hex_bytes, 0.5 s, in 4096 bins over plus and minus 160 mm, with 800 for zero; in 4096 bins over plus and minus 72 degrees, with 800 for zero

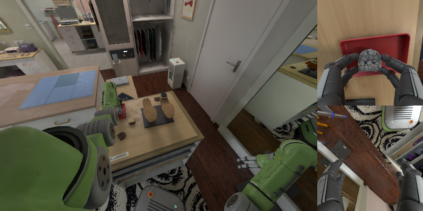R 528 667 142, 0 100 0, -94 0 34, 126, tips 18 -74 147, 18 74 147, -18 74 147, -18 -74 147. L -349 714 605, 0 100 0, -14 0 99, 49, tips 18 31 146, 18 -33 146, -18 -35 146, -18 34 146. Base. Head 20 47. Camera 766, 0 73 68, 100 0 0

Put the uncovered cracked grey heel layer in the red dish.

80080080080080080000080080080080080080080080080080080080080B7FE927800800800BAC80185381680077782480077F81D800876820800800800800800
